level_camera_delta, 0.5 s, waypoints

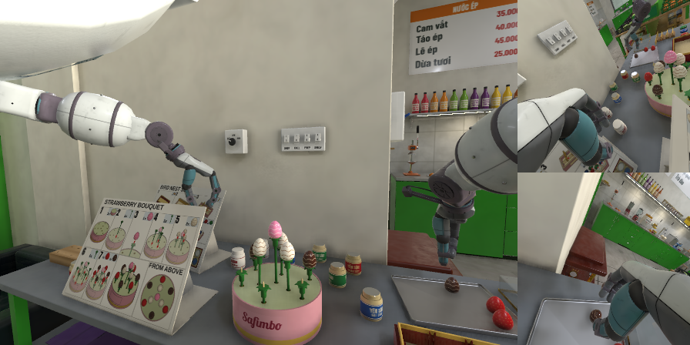R 513 303 674, -1 100 1, 68 0 74, 44, tips 21 26 153, 33 90 155, 9 90 154. L -192 170 816, 0 100 0, -92 0 -40, 30, tips 21 -33 153, 34 -84 155, 9 -84 155. Base. Camera 417, 0 9 100, 100 2 0

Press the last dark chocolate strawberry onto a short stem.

R519525501501502499499t500499500i500500500m500501500 L500500500500500500501t500499500i500500500m500500500 B500500500
